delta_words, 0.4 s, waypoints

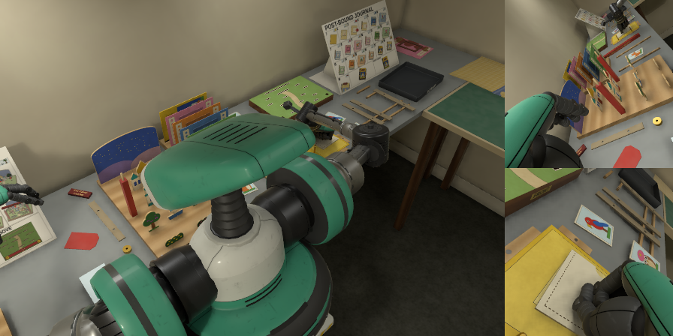R 239 997 1206, 0 100 1, 72 0 69, 0, tips 35 67 99, 20 42 64, 5 40 64, -10 38 59, -22 37 55. L -541 731 610, 16 96 22, -56 27 -78, 96, tips 15 12 123, 21 -106 124, 4 -106 125, -13 -107 122, -28 -104 102. Base. Camera 992, 0 68 73, 100 0 0

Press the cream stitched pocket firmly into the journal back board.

R right 1 down 11 tipnear 1t499494508i500500501m500499501r500500500l500500500 L right 1 away 2 tipaway 0 B500500500
